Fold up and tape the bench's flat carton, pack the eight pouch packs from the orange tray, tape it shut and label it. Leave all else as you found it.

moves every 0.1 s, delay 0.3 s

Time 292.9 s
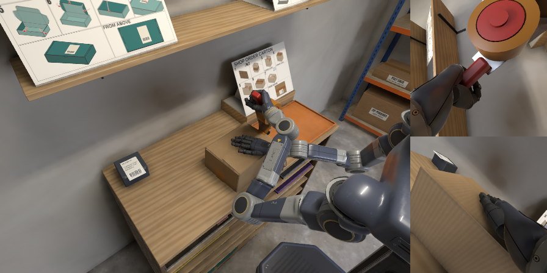C545 R550713430463591520420458543029t553605574i527644596m504653602r483645597l460624584e664704416 L539652450417525551459537416000t510448614i519465599m505465571r491470568l482472578e541691342

L478508482500501500500e500505474
Rt498501501i499498504r499499502 L481506484499501501500e497501477
Rm500494507 L482504485498500502500e495500479
Rt499500500r500498503 L483503486
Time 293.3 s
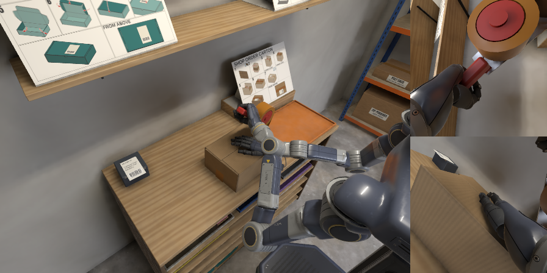C545 R550714430464591520420459543030t553604575i528645593m505654600r483646596l460624584e664703416 L529657441421529554466552422000t510448614i519465599m505465571r491470568l482472578e546698330

Rt500500499r500499501 L489503491
Rt501499499m500493507r500498502
Rt504499499r500498502
Rr500499501
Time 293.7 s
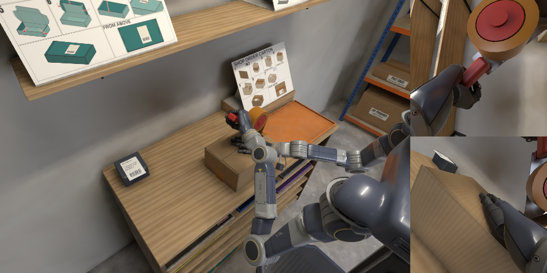C545 R550714430464591520420458543029t552605575i527645595m504654601r482646597l460624584e664703416 L521657433422530555466554423000t510448614i519465599m505465571r491470568l482472578e546699322

R503504499t501500500
R511495491497498495500t501500500m499494507
R521486482496496494500r500500499
R534482476495494491500r500500499e510499501 L501502500
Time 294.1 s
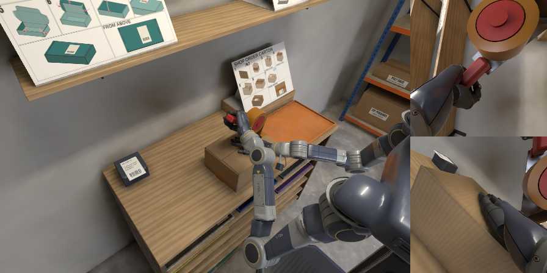C545 R550713430464591521420458543030t555604574i527644596m505653602r482645598l460624584e664703416 L520658433422530555467554423000t510448614i519465599m505465571r491470568l482472578e546699321

R545481476495493489500m501499501r500503496e513499501 L500502499
R551483478495492488500m501504496e515500500 L499503498498500503500
R552487480494492487500m501505494e515500498 L497503498
R546497490495494488500e517500494 L496503497
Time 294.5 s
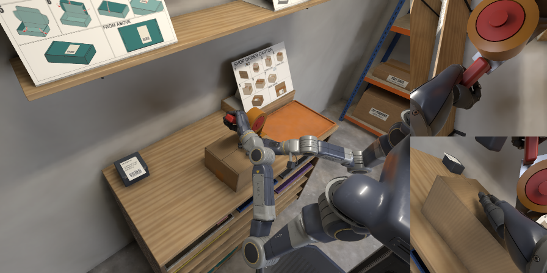C545 R561708422471595514414468539026t556604574i527643597m504648608r483642602l460624584e667704415 L519658433422530555467554422000t510448614i519465599m505465571r491470568l482472578e545699321

R537506499497495490500 L496504497499500503500
R523510502498497493500m500501499 L497504497
R510509501 L495504496498500502500
R503507501r500502497 L487505489499500502500
